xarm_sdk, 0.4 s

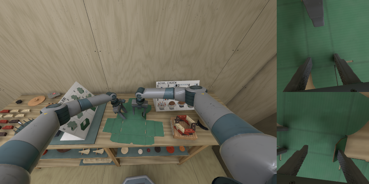R 627 -63 59, 1 5 -100, -18 -98 -5, 80. L 654 66 18, -6 -34 -94, -98 18 0, 60. Base. Camera 135 -8 774, 74 -8 -67, -10 -99 0
right.set_servo_cartesian([626.6, -63.0, 58.7, -177.1, 0.2, -10.3])
right.set_gripper_position(533)
left.set_servo_cartesian([654.5, 65.7, 18.0, 180.0, -20.4, -100.3])
left.set_gripper_position(397)
base.move(0.0, 0.0, 0.0)

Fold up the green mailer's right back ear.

right.set_servo_cartesian([631.0, -44.5, 26.1, -176.9, 0.1, -10.4])
right.set_gripper_position(532)
left.set_servo_cartesian([653.6, 66.6, 4.2, 180.0, -20.0, -100.2])
left.set_gripper_position(400)
base.move(0.0, 0.1, 0.0)
